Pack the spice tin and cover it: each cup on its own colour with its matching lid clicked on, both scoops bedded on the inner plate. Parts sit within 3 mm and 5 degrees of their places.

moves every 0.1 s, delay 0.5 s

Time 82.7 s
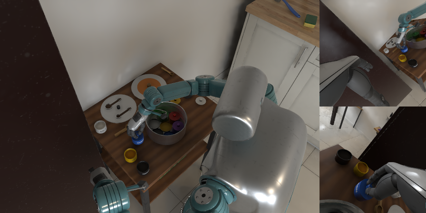C552 R477760408500600500417500444006t516535624i524556625m507556625e559728456 L463696318500600500561500421096t515512623i521394624m504394625e500684241

R555498509500510499500
R554500509500510499500
R545505507500508499500e534501515
R533510504500506499500e527502510
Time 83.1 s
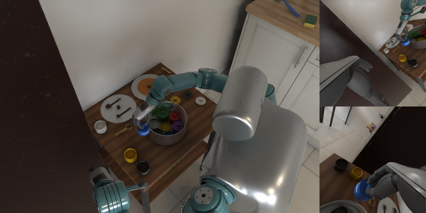C552 R487742410499600500410499457006t516535624i524556625m507556625e560722461 L463696318500600500561500421096t515512623i521394624m504394625e500684241

R518508502
R507503501
hold
hold
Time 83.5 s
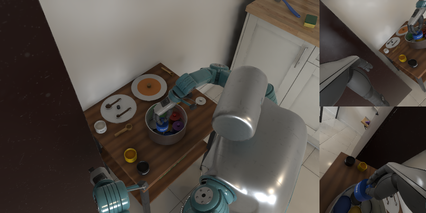C552 R511741414499600501404499471006t516535624i524556625m507556625e578723471 L463696318500600500561500421096t515512623i521394624m504394625e500684241

hold
hold
hold
R500501499
